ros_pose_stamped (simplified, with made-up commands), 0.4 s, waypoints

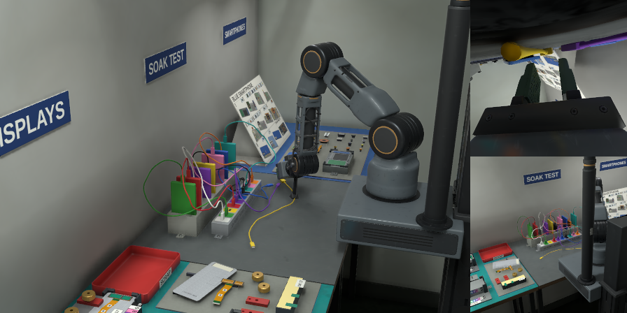R 432 -273 37, 51 -71 -49, 81 58 0, 30. Base. Camera -23 1650 802, 29 -89 -34, -95 -31 0
pose: {position: {x: 0.4321, y: -0.2731, z: 0.0366}, orientation: {x: 0.395, y: 0.766, z: -0.230, w: 0.452}}
gripper: {position: 0.0300}
base: {forward: 0.0000, left: 0.0000, turn_left: 0.000}

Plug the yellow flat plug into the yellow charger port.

pose: {position: {x: 0.4340, y: -0.2718, z: 0.0228}, orientation: {x: 0.382, y: 0.771, z: -0.225, w: 0.457}}
gripper: {position: 0.0210}
